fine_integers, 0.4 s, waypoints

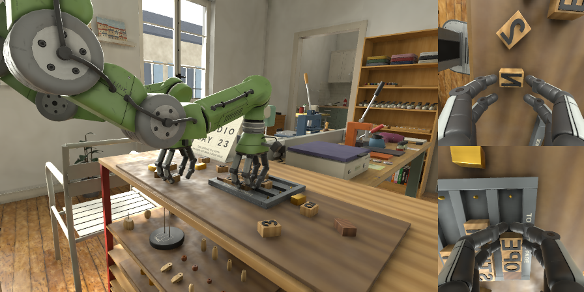R 517 -146 41, 0 0 -100, -99 -11 0, 2, tips 18 -12 142, 18 6 141, -18 25 146, -18 -25 146. L 382 44 34, 0 0 -100, 98 19 0, 45, tips 19 31 147, 18 -31 147, -18 -31 146, -18 31 146. Base. Camera 42 -614 285, 60 78 -20, 80 -60 3
51683,-14568,4052,23403,-20937,9,245,1807,-1206,14248,1842,638,14062,-1842,2533,14607,-1842,-2523,14604,38237,4382,3372,-19980,-24244,-18,4520,1877,3069,14685,1842,-3052,14686,-1842,-3088,14648,-1842,3103,14639,0,0,0

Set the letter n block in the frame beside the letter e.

51667,-14451,4045,23402,-20946,16,299,1807,-1252,14249,1842,624,14086,-1842,610,13971,-1842,-608,13972,38223,4378,3396,-19984,-24246,-11,4284,1877,2827,14686,1842,-2814,14686,-1842,-2900,14648,-1842,2909,14636,6,-7,-1
